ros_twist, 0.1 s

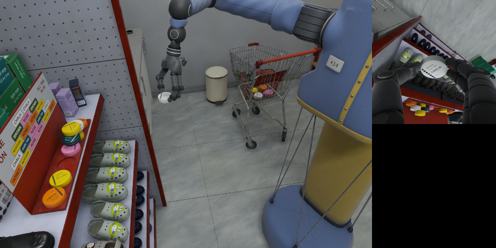R 661 -475 1141, 34 8 -94, -22 98 0, 58, tips 0 -41 176, 15 36 178, -15 42 178. Base. Camera 1005 436 1764, -32 -70 -64, -87 48 -8

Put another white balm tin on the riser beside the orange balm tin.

twist: {linear: {x: -0.005, y: -0.002, z: 0.002}, angular: {x: 0.00, y: 0.00, z: 0.00}}
gripper: {position: 0.043}
thumb: {thumb_x: 0.000, thumb_y: 0.000, thumb_z: 0.000}
index: {index_x: 0.000, index_y: 0.000, index_z: 0.000}
middle: {middle_x: 0.000, middle_y: 0.000, middle_z: 0.000}
cmd_vel: {linear: {x: 0.125, y: 0.110}, angular: {z: 0.39}}
